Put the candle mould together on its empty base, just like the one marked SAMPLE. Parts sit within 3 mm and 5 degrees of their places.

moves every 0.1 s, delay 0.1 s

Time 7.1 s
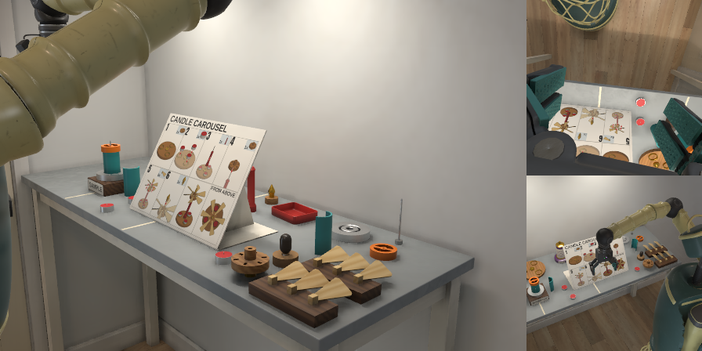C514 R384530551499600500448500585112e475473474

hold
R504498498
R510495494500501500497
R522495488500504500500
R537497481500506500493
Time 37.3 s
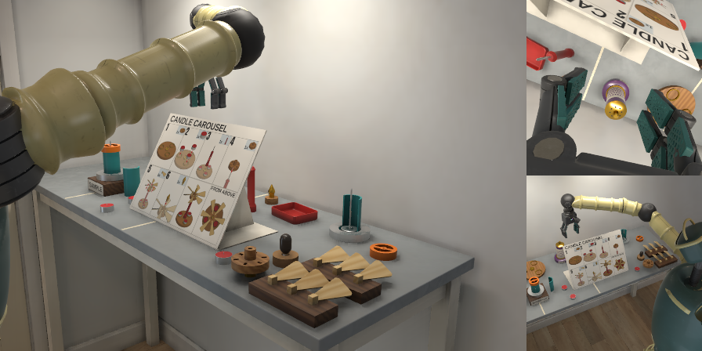C514 R464538625500600499426500567075e488495509

hold
R492498501500503500500
R482495503500508500500
R465493506500516500500
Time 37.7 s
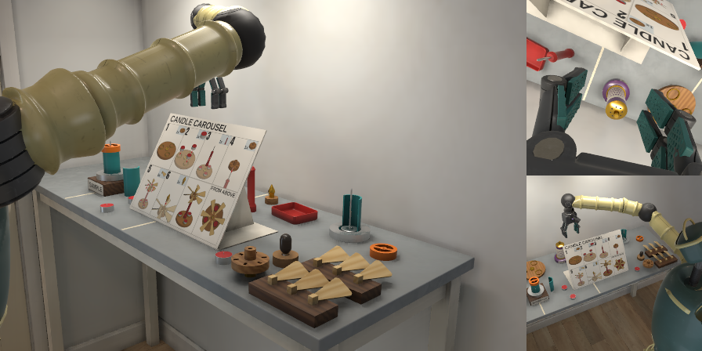C514 R462538625500600499428500569075e486494510

R452493508500524500500
R445496509500529500500
R447500509500532500500
R450505508500534500500
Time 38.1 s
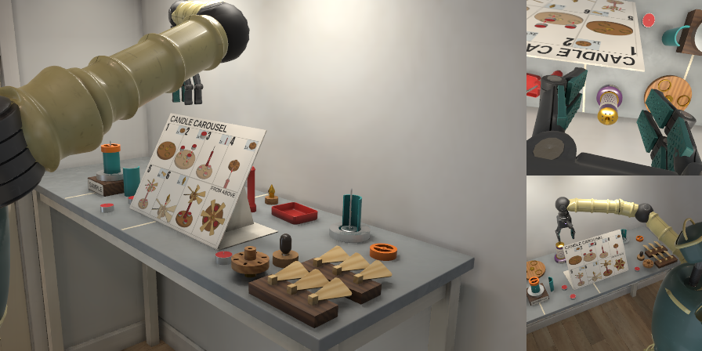C514 R442535629500600499458501591075e475491516

R452509508501534500500
R454514508501533500500
R456519507500533500500
R461526506500534500500
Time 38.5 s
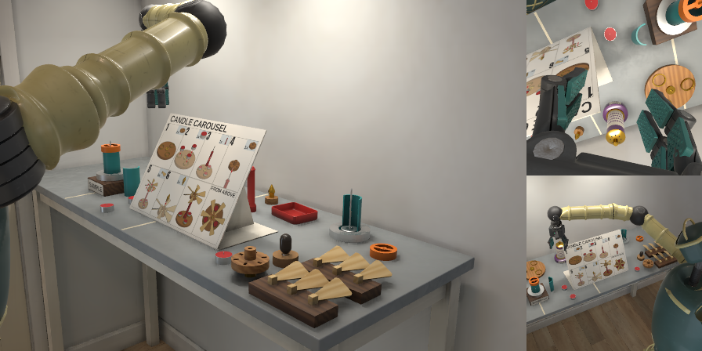C514 R419541633500600499513501599075e464491522

R466531506501534500500
R471536505501533500500
R474542504501533501500
R479549503501533501500
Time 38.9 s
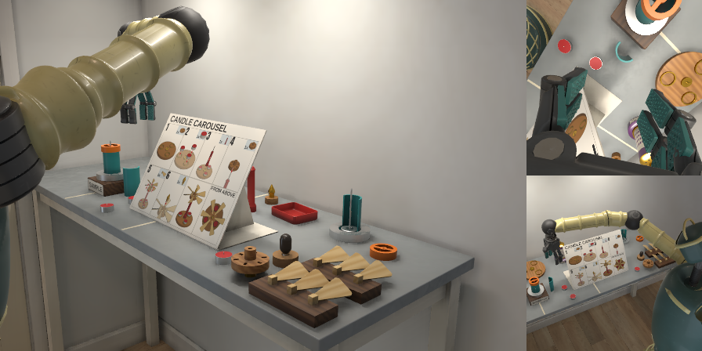C514 R407554635500600499554500584075e457496527

R485552502501531500500
R491548501501525500500
R495541500500518500500
R498527500500510500500
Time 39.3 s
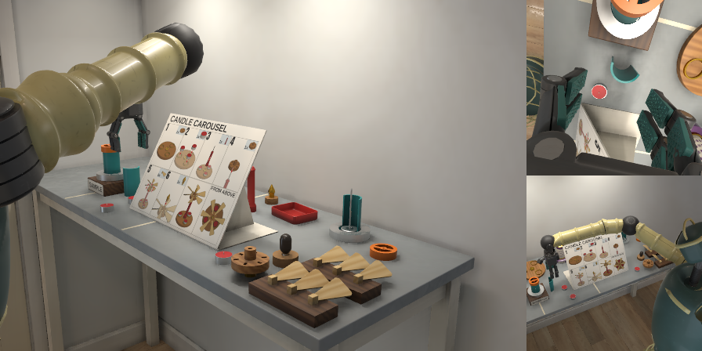C514 R402576636500600500584500555075e455504530

R499517500
R500507500501501500500
hold
hold
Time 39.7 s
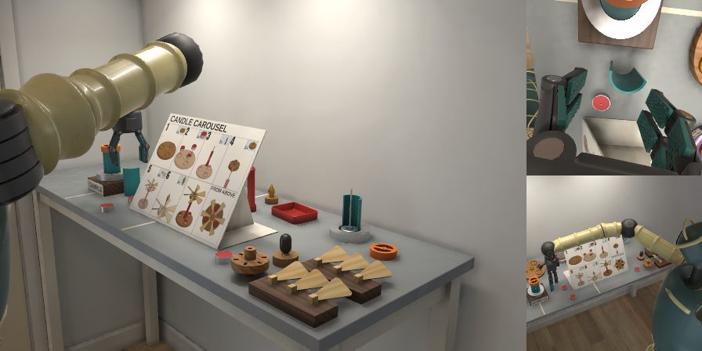C514 R401582636500600500587500549075e455506531

hold
R503504501
R505510502
R506518502500500501500
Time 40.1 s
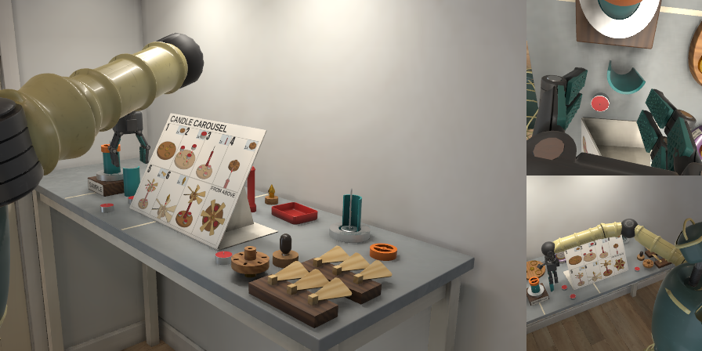C514 R403584636500600500587500549075e455507531

R505522502
R503521502
R500518501500500500493
R499512500
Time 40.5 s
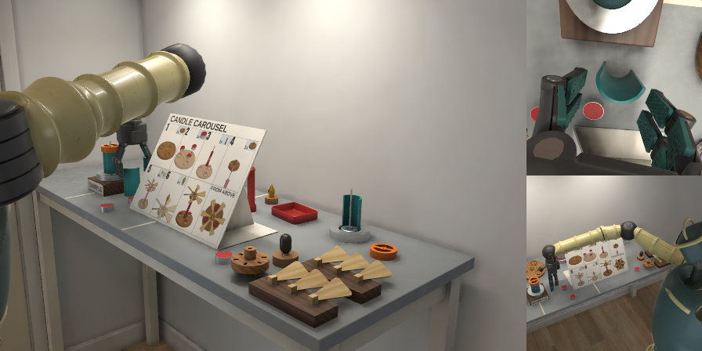C514 R404593637499600500587501549075e456512532

R500507499
R500503499
hold
hold
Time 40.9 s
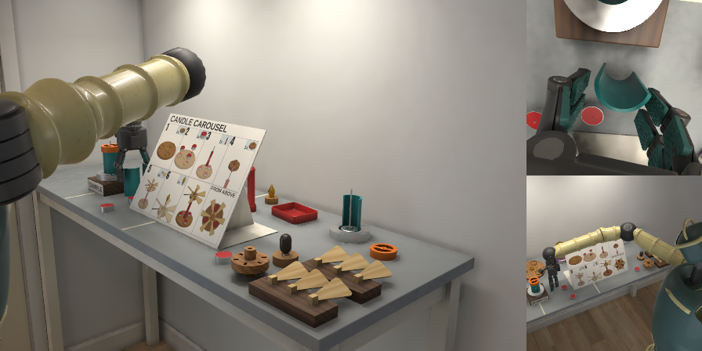C514 R404595637500600500587500549068e456513532

R500500500500500500473
hold
hold
hold
hold
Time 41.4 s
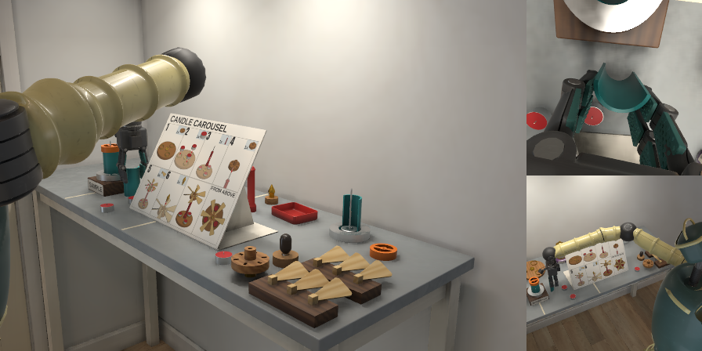C514 R404595637499600500587500549050e456513532

hold
R500496500
R500489500
R500483500
R500481500
R499486500
